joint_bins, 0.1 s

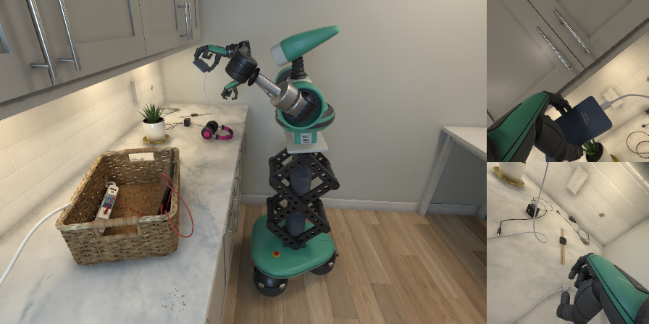R joints 2 48 39 115 62 -91 -9, 420 -475 1010, 6 0 -100, 99 10 6, 14, tips 17 26 107, 17 68 108, 6 43 74, -10 40 66, -22 39 60. L joints 129 15 -86 106 44 -92 87, 500 -80 1296, 68 0 -73, -73 3 -68, 65, tips 15 -5 124, 24 -85 125, 6 -85 125, -10 -43 56, -22 -42 51. Torso joints 258. Base. Camera 201 1315 1494, 6 -88 -47, -100 -7 1

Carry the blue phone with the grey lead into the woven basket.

132 132 123 115 137 130 110 39 128 128 128 128 128 128 128 128 128 128 128 128 128 128 128 128 128 128 128 128 128 128 134 128 128 128 128 128 128 128 128 128 128 128 128 128 128 128 128 128 128 128
